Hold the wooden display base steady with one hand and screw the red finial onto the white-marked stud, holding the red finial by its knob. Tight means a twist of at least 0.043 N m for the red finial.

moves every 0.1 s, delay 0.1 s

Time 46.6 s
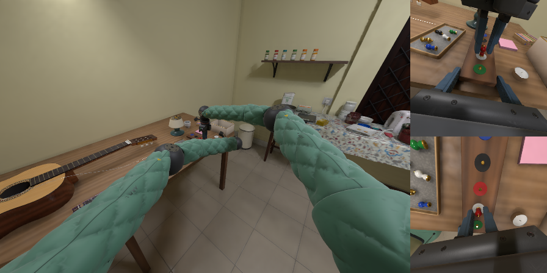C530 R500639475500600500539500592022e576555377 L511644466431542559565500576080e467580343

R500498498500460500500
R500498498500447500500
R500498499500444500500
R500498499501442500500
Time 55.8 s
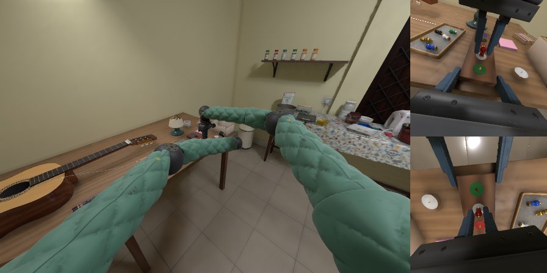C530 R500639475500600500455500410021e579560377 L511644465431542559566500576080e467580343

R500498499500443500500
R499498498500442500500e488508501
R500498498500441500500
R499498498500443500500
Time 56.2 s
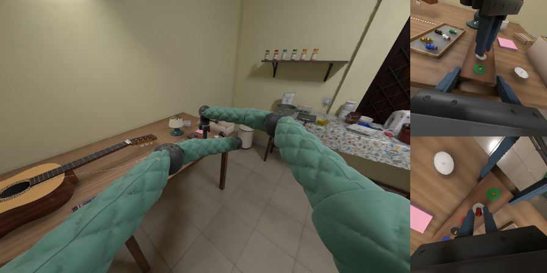C530 R500639475500600500534500406021e579561377 L511644465431542559565500576080e467580343

R500499499500442500500
R500498499500443500500
R500497499500441500500
R499497498500443500500
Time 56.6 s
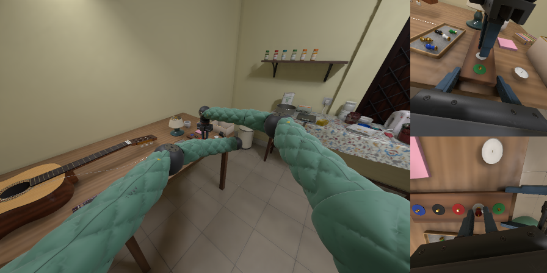C530 R500639475500600500592500461021e579563377 L511644465431542559565500576080e467580343

R499498498501448500500
R499498499501467500500
R500498499500487500500
hold
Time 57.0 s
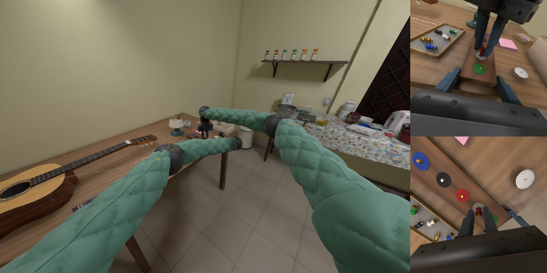C530 R500639475500600500596500527021e579564377 L511644465431542559566500576080e467580343

hold
R499498499501500499489
hold
R499498498500500500500
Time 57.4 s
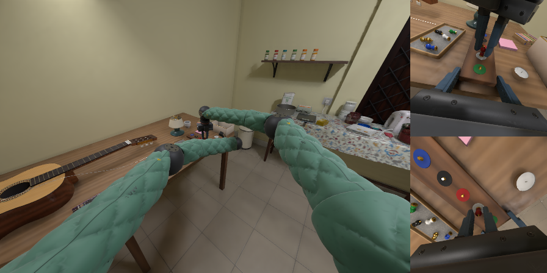C530 R500639475500600500596500529021e579564377 L511644465431542559566500576080e467580343

hold
R500498498500500500495
hold
R500498498500505500500
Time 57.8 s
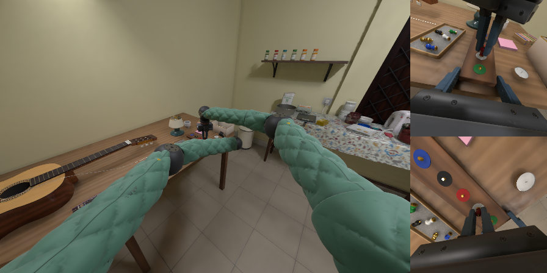C530 R500639475500600500596500529014e579563377 L511644465431542559565500576080e467580343

R500498499500525500500e486504502
R500498499500545500500
R500498499500555500500
R500498498500557500500
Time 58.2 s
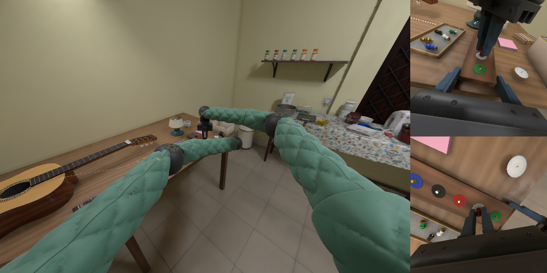C530 R500639475500600500599500488014e579562377 L511644465431542559566500576080e467580343

R500498498500558500500
R499497498500558500500
R499497498500557500500
R499497499500558500500e485503502
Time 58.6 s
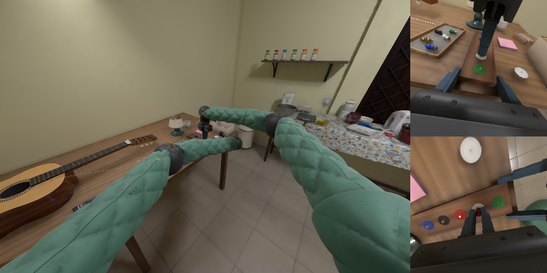C530 R500639475500600500559500419014e579562377 L511644465431542559565500576080e467580343

R499497499500558500500
R500497498500557500500
R500498498500557500500
R500497498500558500500
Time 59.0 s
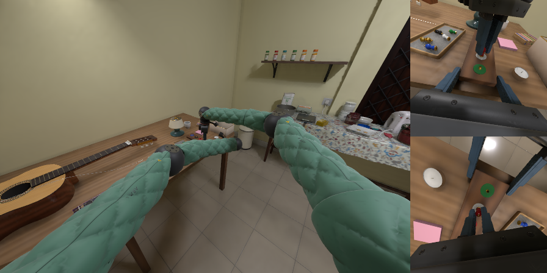C530 R500640475500600500482500402014e578562377 L511645465431542559565500576080e468581342

R499497499500557499500
R499497499500558499500
R499497498501557500500e487503502 Le516512495
R500497498501558500500
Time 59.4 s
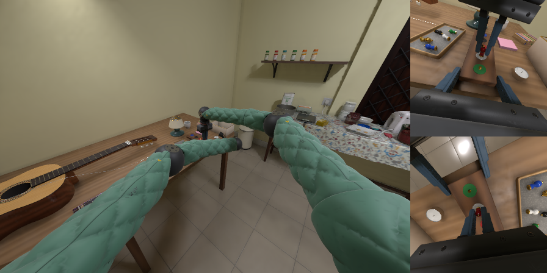C530 R500640475500600499416500446014e578561377 L511645465431542559566500576080e468581342

R500497498500557500500
R500497499500557500500
R499497499500558500500
R500497499500558500500
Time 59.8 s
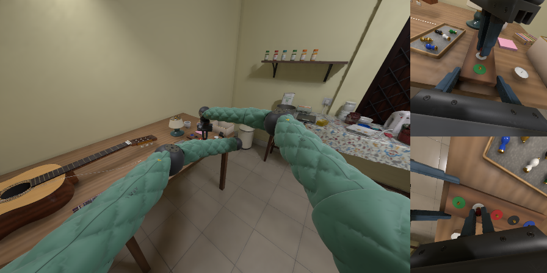C530 R500640475500600500403500524014e578559377 L511645465431542559566500576080e467581342

R500497498500557500500
R500497498500557500500e485503502 Le516512495
R500497498500557500500
R500497499500557500500
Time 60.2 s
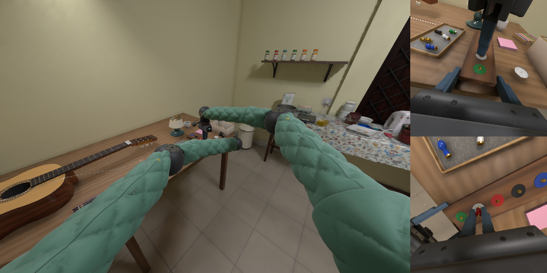C530 R500640475500600500450500587014e578558377 L511645465432542559566500575080e467580342

R500498499500558500500
R499498498499556500500
R499498498500542500500
R500498498500520500500
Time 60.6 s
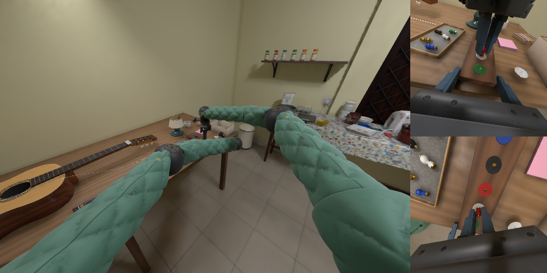C530 R500640475500600500527500596014e577556377 L511645465432542559566500575080e467580343

R500498498
hold
R500498498500499499510
R500498499500500499508
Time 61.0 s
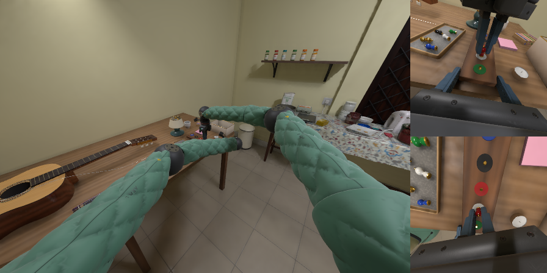C530 R500640475500600500536500593014e577556377 L511645465431542559566500576080e467580343

R500498499500500500500
hold
R500498498500499500500
R499498498500484500500
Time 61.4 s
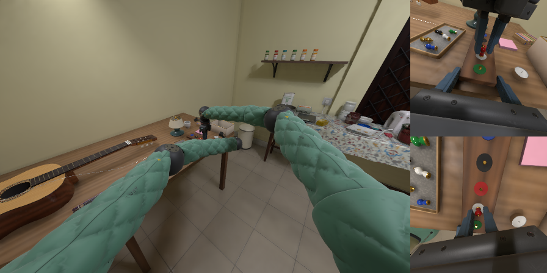C530 R500640475500600500536500593022e577556377 L511645465431542559565500576080e467580343

R499498498500462500500
R500498499500447500500
R500498499500443499500
R499498498500443500500e487510502 Le514511495
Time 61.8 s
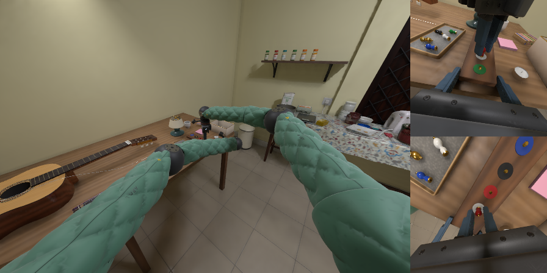C530 R500640475500600500492500600022e577557377 L511645465431542559566500576080e467580343

R499498498500443500500
R499497499501442500500
R499497499501442500500
R500498498500443500500
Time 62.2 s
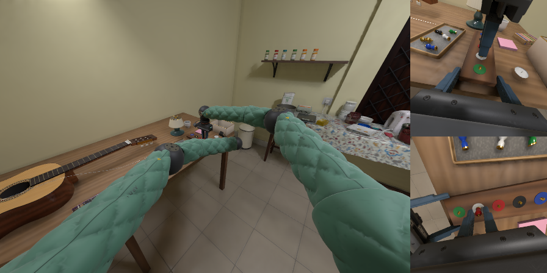C530 R500639475500600500422500562022e577557377 L511644465431542559566500576080e467580343

R500498498500442500500
R499498499500443500500
R499499499500442500500
R499498499500441500500
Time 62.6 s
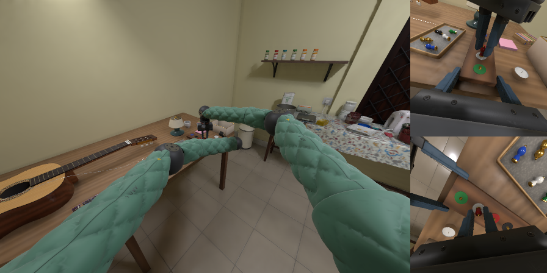C530 R500639475500600500403500476022e578559377 L511644465431542559566500576080e467580343

R500498498501443500500
R500498498501442500500e489508502
R500498498500451500500
R499497499500471500500
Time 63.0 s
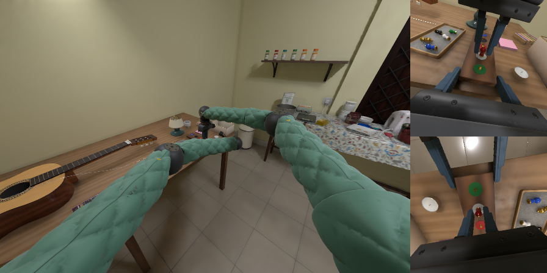C530 R500639475500600500450500413022e578560377 L511644465431542559566500576080e467580343

hold
hold
R500498499500500500488
hold
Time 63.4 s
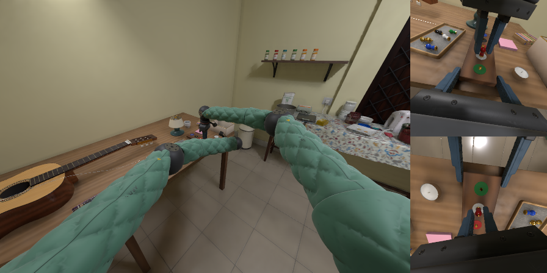C530 R500639475500600500464500407022e578560377 L511644465431542559566500576080e467580343

hold
hold
R499498498500502500500
R499498498500519500495
R499498499500540500500
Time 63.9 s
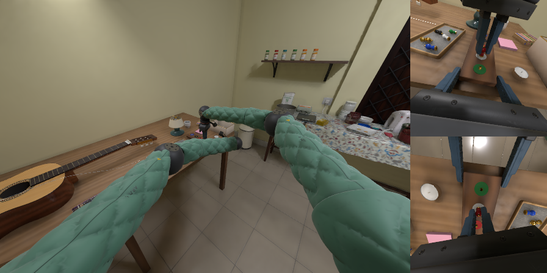C530 R500639475500600500464500407014e578560377 L511644465432542559566500575080e467580343

R500498499500553500500
R500498498500557499500
R500498498500558499500
R499498499500558500500
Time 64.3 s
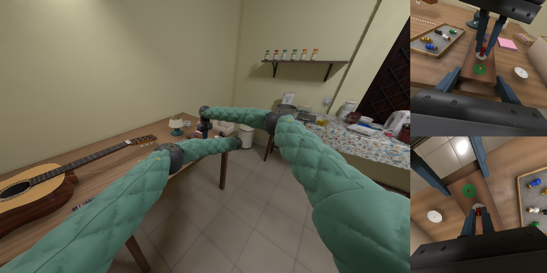C530 R500639475500600500414500448014e578560377 L511644465432542559566500575080e467580343

R499498499501558500500e487503502
R500498499500557500500
R500497498500557500500
R500498498500559500500
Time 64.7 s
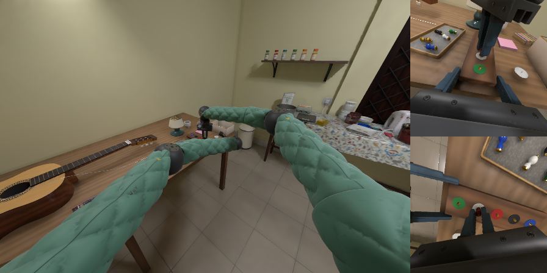C530 R500639475500600500404500526014e578558377 L511644465432542559566500575080e467580343

R500498499500557499500
R500498499500558500500
R500498499500558500500
R500498498500559500500e486504502
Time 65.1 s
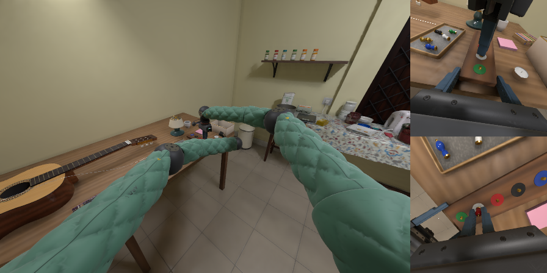C530 R500639475500600500453500588014e578557377 L511644465432542559566500575080e467580343

R499497498500558500500
R499497498500548500500
R500497499500527500500
hold
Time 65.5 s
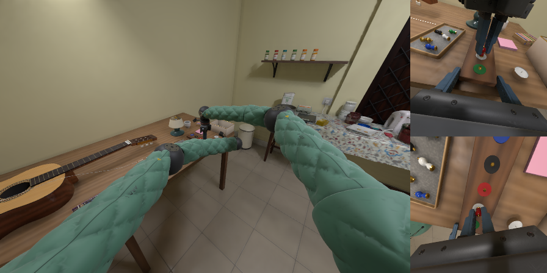C530 R500639475500600500529500596014e577555377 L511644465432542559566500575080e467580343

hold
R499497498500500500527 L499498498500500500520
hold
hold
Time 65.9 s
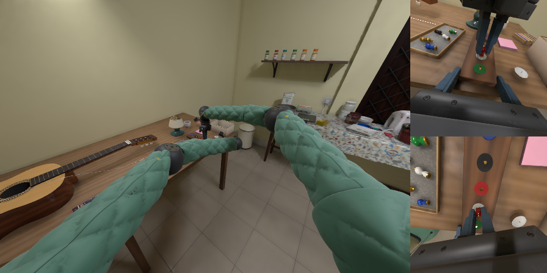C530 R500639475500600500536500593019e577555377 L511644465432542559566500575080e467580343

hold
R500497499 L499497498
R500486499 L501485496
R500470499 L504471494
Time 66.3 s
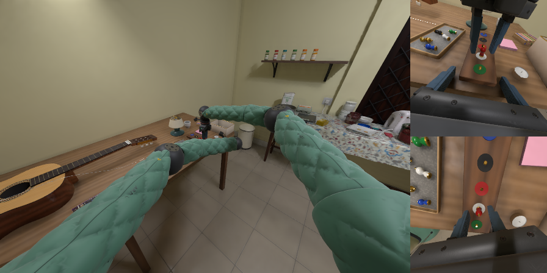C530 R500639475500600500536500593041e577555377 L511644465432542559566500575100e467580343

R499452498 L510456488
R499444498 L517451482
R499452498 L516458483
R500469498 L511474488
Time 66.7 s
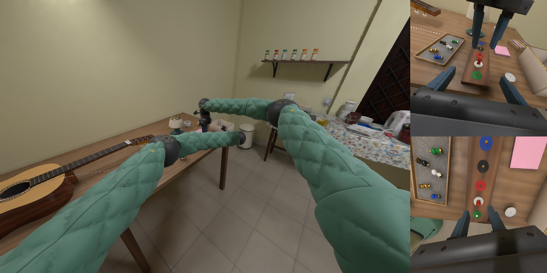C530 R500623475500600500536500593041e579547376 L515630461432542560566500575100e463570344

R499486499 L505489494
hold
hold
hold
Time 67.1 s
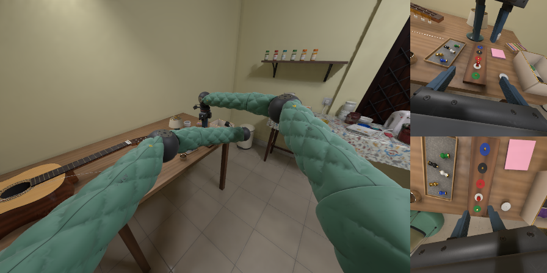C530 R500615475500600500536500593041e579544376 L518623459432542559566500575100e463567345

hold
hold
R500498498 L499497498
L498497497
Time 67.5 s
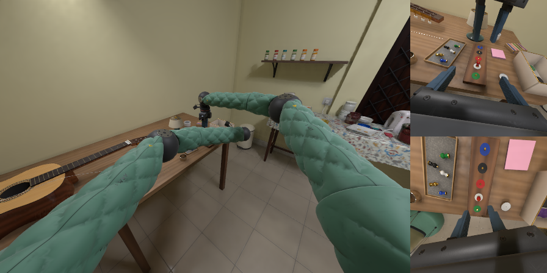C530 R500615475500600500536500593041e579544376 L518623459432542559566500575100e463567345

R499498498 L498496497
R499498498 L499497497
hold
hold
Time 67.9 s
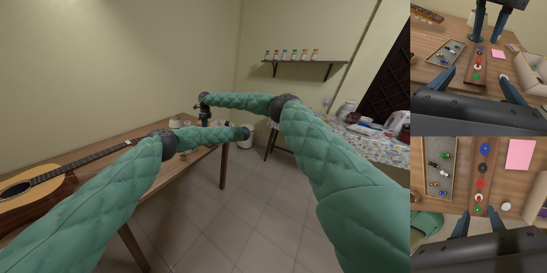C530 R500615475500600500536500593041e579544376 L518622458432542559566500575100e462566345

hold
hold
hold
hold
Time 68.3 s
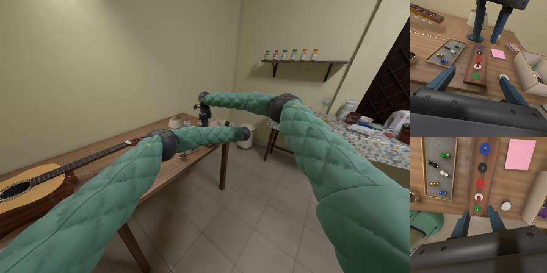C530 R500615475500600500536500593041e579544376 L518622458432542559566500575100e462566345

hold
hold
hold
hold
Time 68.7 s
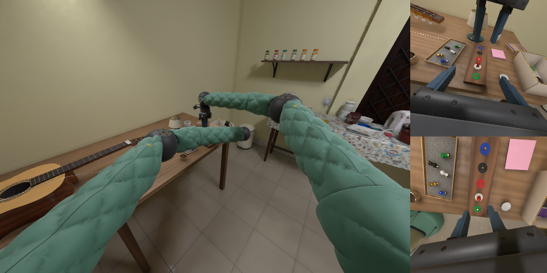C530 R500615475500600500536500593041e579544376 L518622458432542559566500575100e462566345

done
